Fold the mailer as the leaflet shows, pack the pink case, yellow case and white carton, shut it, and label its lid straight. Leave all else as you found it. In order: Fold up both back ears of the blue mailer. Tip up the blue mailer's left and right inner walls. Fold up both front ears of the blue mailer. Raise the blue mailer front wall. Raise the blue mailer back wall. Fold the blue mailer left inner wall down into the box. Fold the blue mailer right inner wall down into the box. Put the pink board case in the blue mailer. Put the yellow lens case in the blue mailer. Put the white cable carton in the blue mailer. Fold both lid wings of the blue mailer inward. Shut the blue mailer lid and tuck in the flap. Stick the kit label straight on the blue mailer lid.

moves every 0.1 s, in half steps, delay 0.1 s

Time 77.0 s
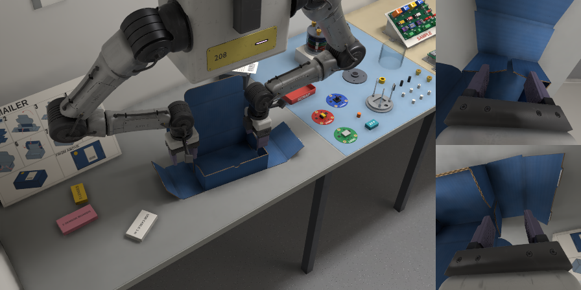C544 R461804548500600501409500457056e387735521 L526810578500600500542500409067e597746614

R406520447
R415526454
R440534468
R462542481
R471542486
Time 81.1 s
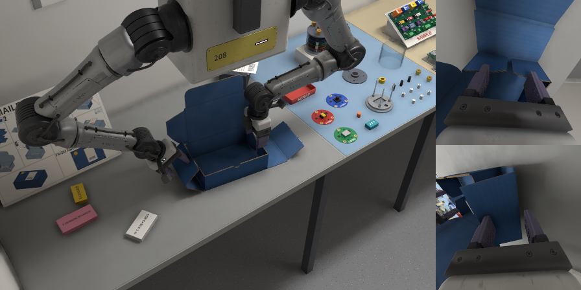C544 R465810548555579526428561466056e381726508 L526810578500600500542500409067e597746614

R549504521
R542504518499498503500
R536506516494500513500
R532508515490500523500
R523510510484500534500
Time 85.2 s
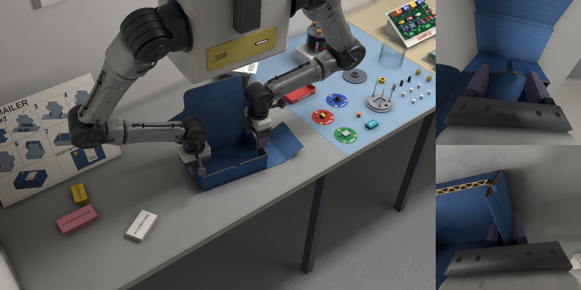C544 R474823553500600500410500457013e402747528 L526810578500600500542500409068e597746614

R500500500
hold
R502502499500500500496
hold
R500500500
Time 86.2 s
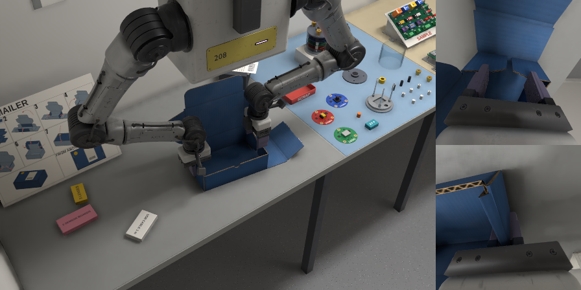C544 R474822553500600500410500457009e402747528 L526810578500600500542500409068e597746614

hold
hold
R501502502
hold
hold
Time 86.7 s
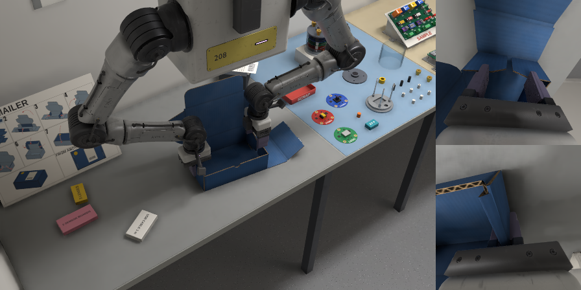C544 R474823553500600500410500457009e402747528 L526810578500600500542500409068e597746614

hold
R500506500
R500514500
R500518500
R500524500
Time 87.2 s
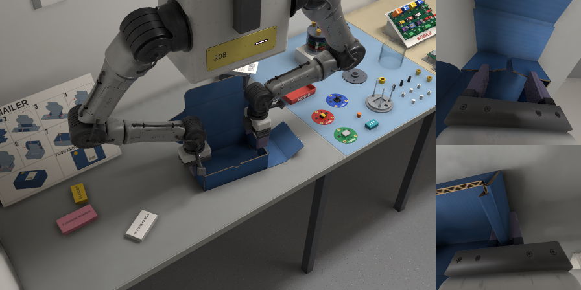C544 R474823553500600500410500457009e403747528 L526810578500600500542500409068e597746614

R500526500
R500526500500500500504
R499526498
R499528498
hold
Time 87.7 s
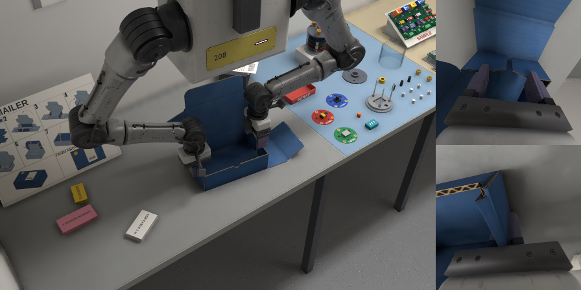C544 R474824553500600500410500457009e403748528 L526810578500600500542500409068e597746614

hold
hold
hold
hold
hold
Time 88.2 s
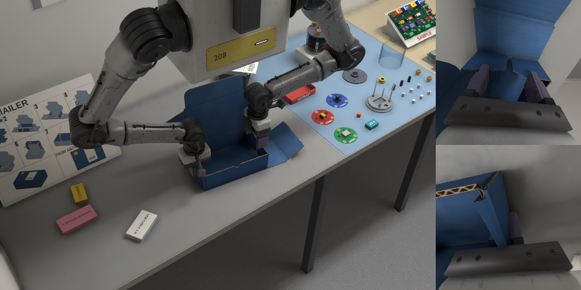C544 R474825553500600500410500457009e403748528 L526810578500600500542500409069e597746614

R501524497
R501526497
R501528497
hold
hold
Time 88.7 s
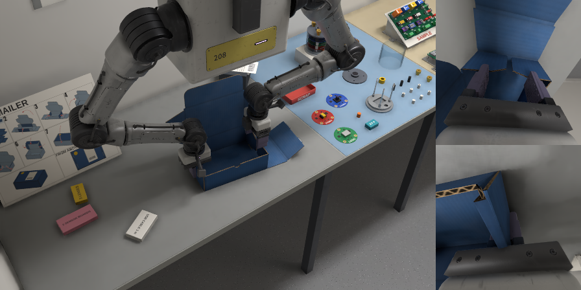C544 R474825553500600500410500457009e403748528 L526810578500600500542500409068e597746614

R499528498
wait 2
R499518498 L503474501500500500488
R499508498 L508448503500504500500
R499506498 L518450508500518500500
L534472515500536500500
L550494523500556500500
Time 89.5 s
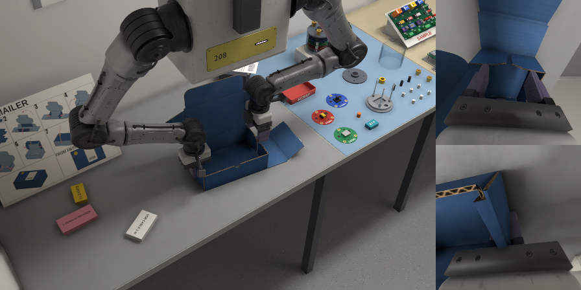C544 R474825553500600500410500457009e403748528 L528802579500600500535500406059e602743615

L563504529500570500500
L570510530500576500500
L570512530500578500500
L571512532500578500500e562446484
R500506500 L569510533500578500500e559446485
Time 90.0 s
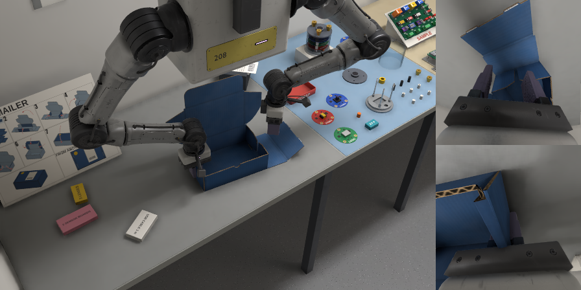C544 R474825553500600500410500457009e403748527 L544803586500600500472500404056e619730611

L571510532500578500500
L569512533500578500500
L568514531499574498500
L566520530499566498500
L563544529500544500500
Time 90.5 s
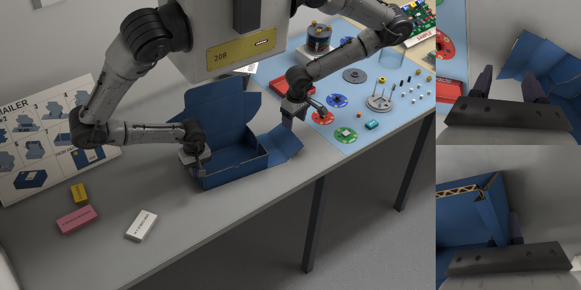C544 R474825553500600500410500457009e403748528 L562806594500600500418500443056e631716610

L558568527500524500500
L540574519
L519564510
L505538502
L502514499
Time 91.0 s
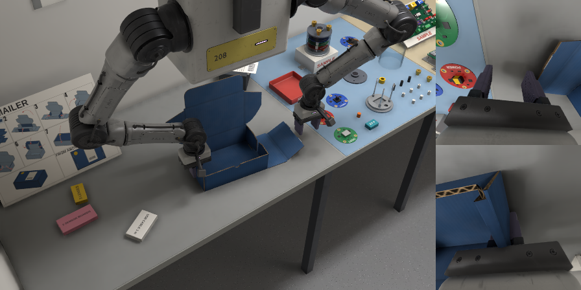C544 R474825553500600500410500457009e403748528 L572822599500600499410500457056e630719609

hold
hold
L500500500
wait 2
L492504497502502499500
L484506493503502501500
L477500490500502504500
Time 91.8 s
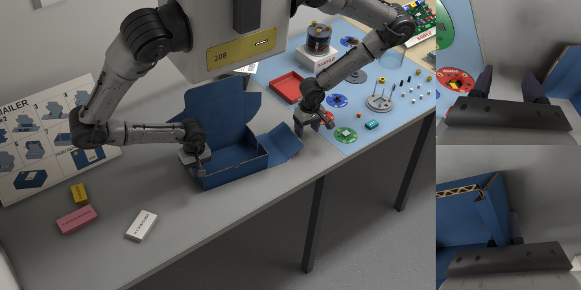C544 R474825553500600500410500457009e403748528 L571823599500600500410500457056e629720608

L477490490497500508500
L471480488494500511500
L468474485491500516500
L463470482489500522500
L460466481489500526500
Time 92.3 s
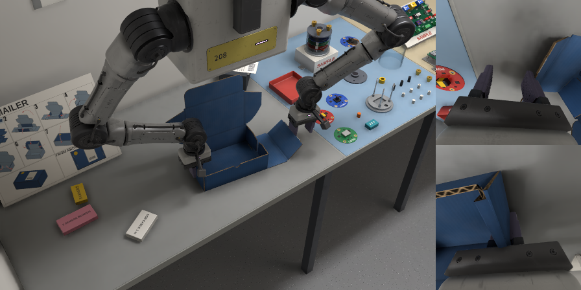C544 R474825553500600500410500457009e403748528 L564819596490599496410489457056e630719609

L458464480488500529500
L455466479487500531500
L447474476487500531500e501498497
L442480473487500531500
L437486471485500532500
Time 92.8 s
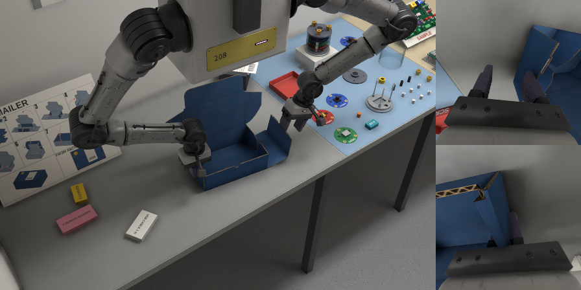C544 R474825553500600500410500457009e403748528 L552811590465593485416462460056e630717610

L434492470485500532500
L432498471487500527500
L434502470490500523500
L437506471492500518500
L442506473494500511500
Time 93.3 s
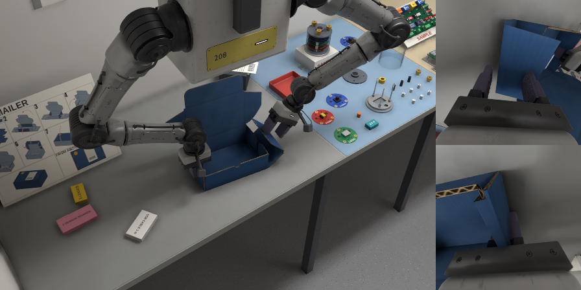C544 R474825553500600500410500457009e403748528 L537809583446580475428440465056e626723610

L450504477499500503500
L458504482503500497500
L466506484506500487500
L471508486510502477500
L478510489516502466500
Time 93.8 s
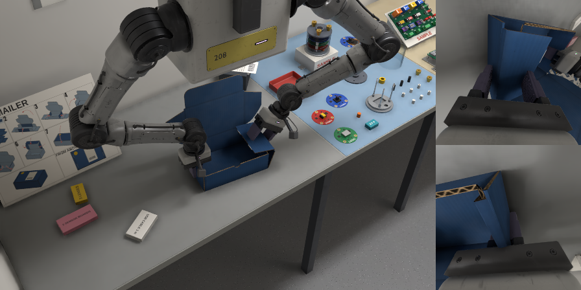C544 R474825553500600500410500457009e403748528 L525811577445579474428439466057e620733604

L486512493521500455500
L492516497523500450500
L496516500523500450500
L500520500523502450500
L501520502522502453500e435546461
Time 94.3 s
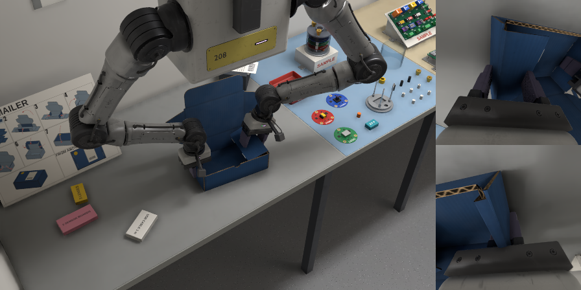C544 R474825553500600500410500457009e403748528 L521814576482598492411480458056e606747592

L503514501515500468500
L502506499
hold
hold
hold
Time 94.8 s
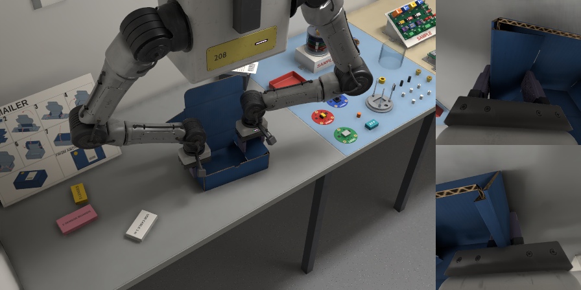C544 R474825553500600500410500457009e403748528 L521816576500600501409500458056e600751588

L503506501500500500460
L505512502500500500460
L509514505500500500460
L511514506
L513516506
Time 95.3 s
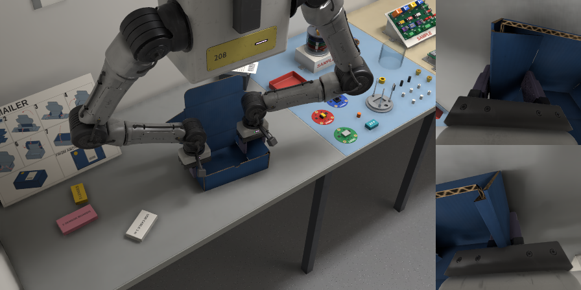C544 R475825553500600500410500457009e403748528 L522818576499600500409499458051e601751589

L516518507499500498464
L516516507
L516516507
L514514507
L510510504
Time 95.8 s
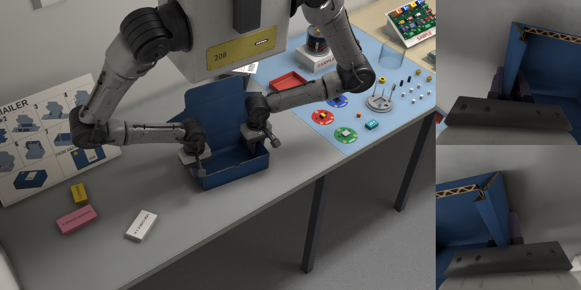C544 R475825553500600500410500457009e403748528 L526822578500600500410500457017e602750590

L509508505
hold
hold
hold
hold
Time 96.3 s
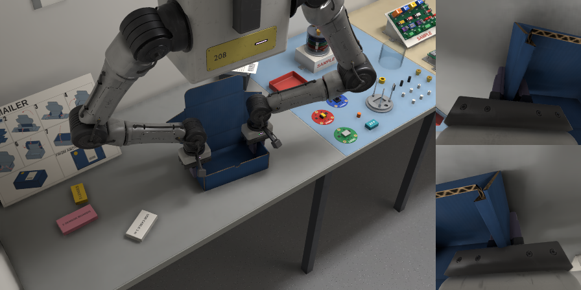C544 R475825553500600500410500457009e403748528 L526822578499600499410499457016e603749590

R503500501500500500500 L503500501500500500500
hold
hold
hold
hold
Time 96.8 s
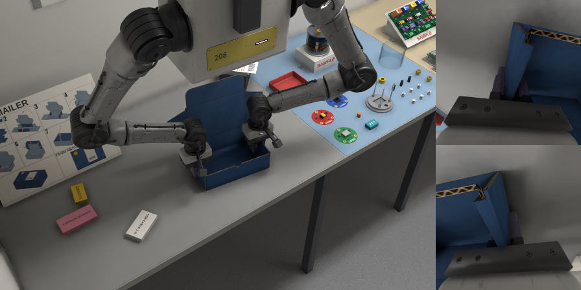C544 R475825553500600500410500457009e404748528 L526822578499600499410499457016e603749590

R497500499 L500502500502500499492
L503502501501500497500
hold
hold
hold
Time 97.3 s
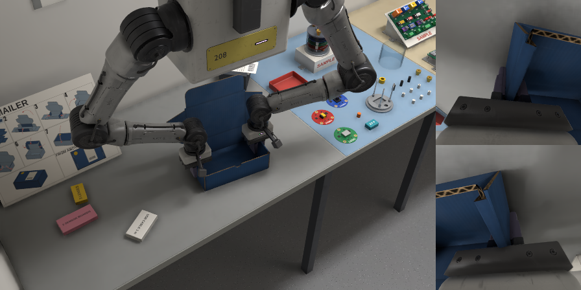C544 R475825553500600500410500457009e403748528 L526823578500600500410500457011e603749590

hold
hold
hold
L500498500500500500496
hold
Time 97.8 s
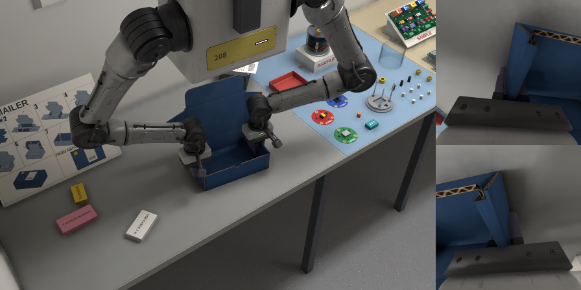C544 R475825553500600500410500457009e403748528 L527823578500600500410500457010e603749590

L500498500
L499498498500500500497
L499500498
L499502498
L500502500
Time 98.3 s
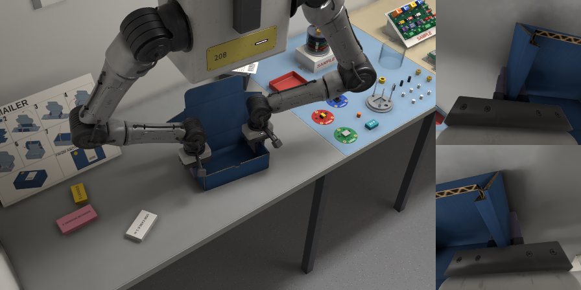C544 R475825553500600500410500457009e403748528 L527823578500600500410500457009e603749590

hold
hold
L500508500
L500514500
L500518500
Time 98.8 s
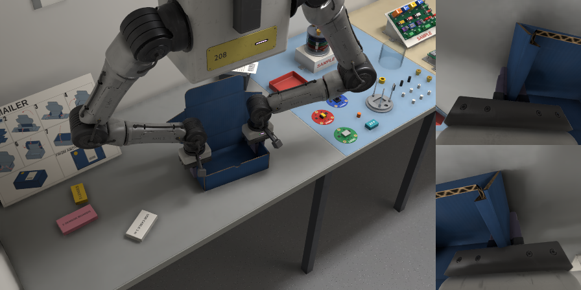C544 R475825553500600500410500457009e403748528 L527823578500600500410500457009e603749590

L500524500
L500526500
L500526500
L500526500500500500500
L500528500
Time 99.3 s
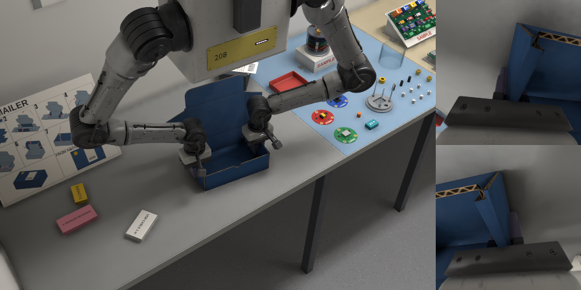C544 R475825553500600500410500457009e403748528 L527824578500600500410500457009e602750590

hold
hold
hold
hold
hold
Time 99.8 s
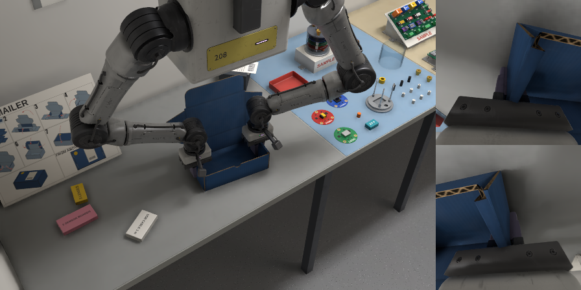C544 R475825553500600500410500457009e403748528 L527824578500600500410500457009e602750590

hold
L500526500
L500528500
hold
L499528498
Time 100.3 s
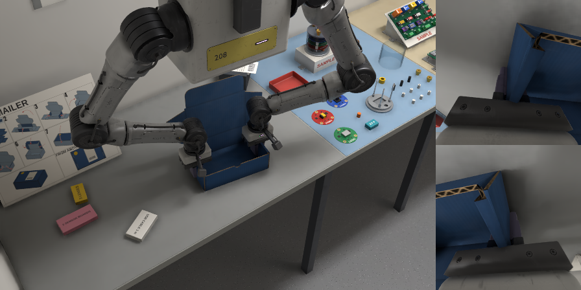C544 R475825553500600500410500457009e403748528 L527825578500600500410500457009e602750590

L500526500500500500504
hold
hold
hold
hold
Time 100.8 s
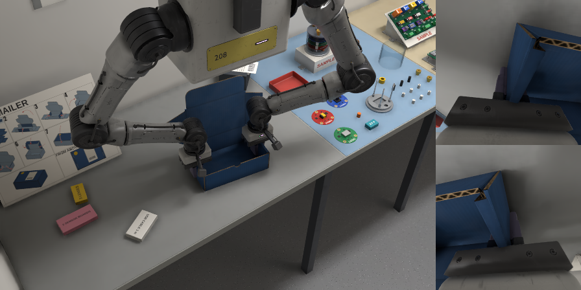C544 R475825553500600500410500457009e403748528 L527825578500600500410500457009e602750590

hold
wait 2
L500514500500500500510
L500504500500500500506
L500500500
L500494500
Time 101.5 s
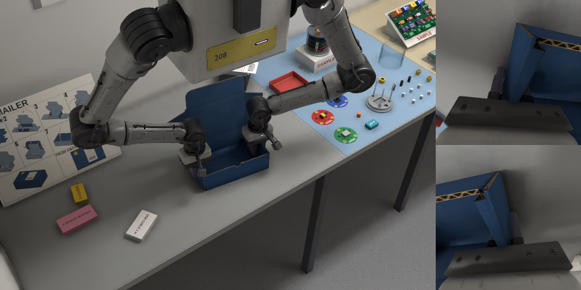C544 R475825553500600500410500457009e403748528 L527824578500600500410500457019e602750590

L501472497
L502446495
L506416493
L509402496500496500500
L532414509500482500500
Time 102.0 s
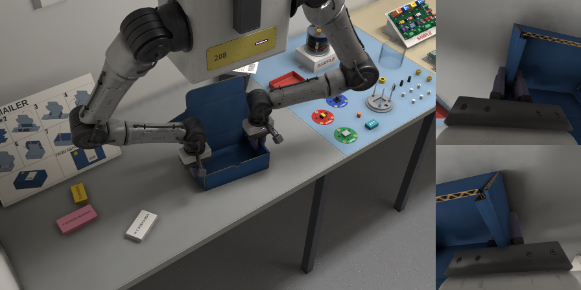C544 R475824553500600500410500457009e403748528 L527811577500600500410500457015e607747591

L557438525500466500500
L589462544500446500500
L605476559500432500500
L608484578503428501500
L593486592503432503500
